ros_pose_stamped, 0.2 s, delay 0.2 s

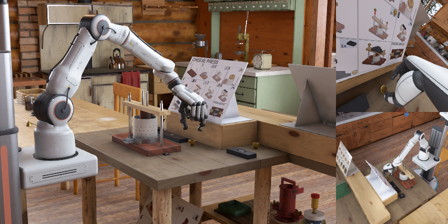R 709 -29 91, 0 0 -100, 50 -87 0, 28, tips 21 32 177, 21 101 178, 9 62 105, -14 57 94, -30 55 85. Base. Camera -691 -1715 567, 59 79 -18, 80 -60 0
pose: {position: {x: 0.7091, y: -0.0290, z: 0.0914}, orientation: {x: -0.966, y: -0.257, z: 0.001, w: 0.002}}
gripper: {position: 0.0278}
thumb: {thumb_x: 0.0211, thumb_y: 0.0323, thumb_z: 0.1767}
index: {index_x: 0.0213, index_y: 0.1007, index_z: 0.1779}
middle: {middle_x: 0.0091, middle_y: 0.0621, middle_z: 0.1053}
ring: {ring_x: -0.0138, ring_y: 0.0570, ring_z: 0.0943}
little: {little_x: -0.0300, little_y: 0.0550, little_z: 0.0849}
base: {forward: 0.0000, left: 0.0000, turn_left: 0.000}

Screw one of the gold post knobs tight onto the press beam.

pose: {position: {x: 0.7062, y: -0.0281, z: 0.0576}, orientation: {x: -0.966, y: -0.257, z: 0.001, w: 0.002}}
thumb: {thumb_x: 0.0215, thumb_y: 0.0318, thumb_z: 0.1767}
index: {index_x: 0.0210, index_y: 0.1008, index_z: 0.1779}
middle: {middle_x: 0.0092, middle_y: 0.0621, middle_z: 0.1054}
ring: {ring_x: -0.0138, ring_y: 0.0571, ring_z: 0.0943}
little: {little_x: -0.0296, little_y: 0.0550, little_z: 0.0850}
